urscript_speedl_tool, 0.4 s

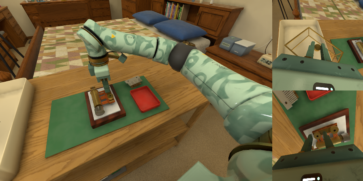R -130 332 356, 0 100 0, 30 0 -95, 36. L -522 232 156, -7 57 82, 100 0 8, 21. Base. Head -31 45. Camera 1225, 0 71 71, 100 0 0

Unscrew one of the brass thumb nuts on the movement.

speedl(in_tool([-0.001, -0.001, 0.007, 0.01, 0.00, 0.05]), a=5) # right
rq_move(171) # right
speedl(in_tool([0.000, 0.000, 0.000, 0.00, 0.00, 0.00]), a=5) # left
rq_move(255) # left
set_base([0.000, 0.000, 0.000])
set_head([0.00, 0.00])
